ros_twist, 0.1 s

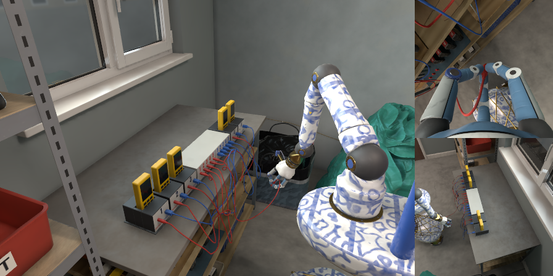R 394 -265 650, 48 -4 -88, -83 -34 -44, 5, tips 0 -9 145, 10 6 146, -9 5 146. Base. Camera 133 868 1501, 42 -78 -47, -89 -46 -4

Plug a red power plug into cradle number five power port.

twist: {linear: {x: -0.006, y: -0.053, z: 0.070}, angular: {x: -0.33, y: -0.14, z: 0.28}}
gripper: {position: 0.035}
thumb: {thumb_x: 0.000, thumb_y: 0.000, thumb_z: 0.000}
index: {index_x: 0.000, index_y: 0.000, index_z: 0.000}
middle: {middle_x: 0.000, middle_y: 0.000, middle_z: 0.000}
cmd_vel: {linear: {x: 0.000, y: 0.000}, angular: {z: 0.00}}
